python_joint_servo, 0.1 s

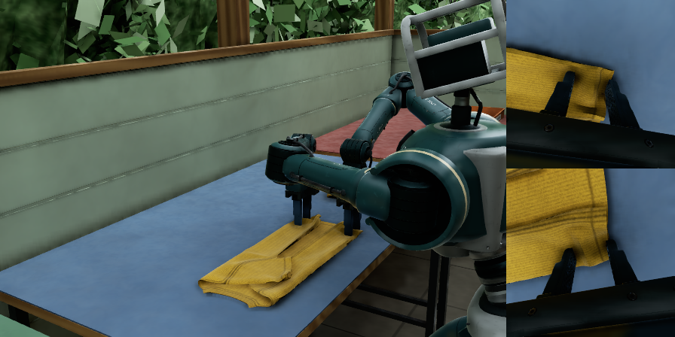R joints 117 38 -122 133 -84 65 88, 311 -132 797, 0 1 -100, 0 -100 -1, 40. L joints 93 -12 -99 61 98 -83 -108, 460 -132 797, 0 -1 -100, 1 -100 1, 40. Torso joints 247. Base. Camera -236 1162 1354, 53 -80 -27, -84 -55 -2
right.servo_j([2.039, 0.662, -2.130, 2.328, -1.469, 1.133, 1.541])
right.gripper.move(0.040)
left.servo_j([1.627, -0.204, -1.722, 1.062, 1.704, -1.449, -1.881])
left.gripper.move(0.040)
torso.move(0.247)
base.move(0.000, 0.000, 0.000)

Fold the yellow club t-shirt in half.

right.servo_j([2.031, 0.649, -2.129, 2.325, -1.475, 1.127, 1.553])
right.gripper.move(0.034)
left.servo_j([1.624, -0.191, -1.725, 1.077, 1.700, -1.445, -1.879])
left.gripper.move(0.035)
